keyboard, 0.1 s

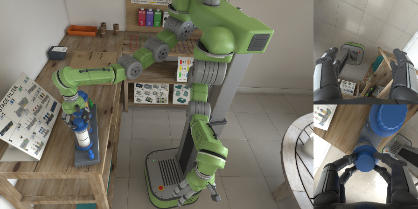R -319 736 641, 1 100 0, 74 -1 67, 38, tips 19 -27 146, 18 27 146, -18 26 147, -18 -27 147. L 200 743 327, 0 100 0, -92 0 -40, 126, tips 18 74 147, 18 -74 147, -18 -74 147, -18 74 147. Base. Camera 965, 5 68 73, 100 -8 0

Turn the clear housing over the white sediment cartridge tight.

R> x14 thumb 0 6 -1 index 0 -8 -2 middle 0 -10 -3 ring 0 8 -3
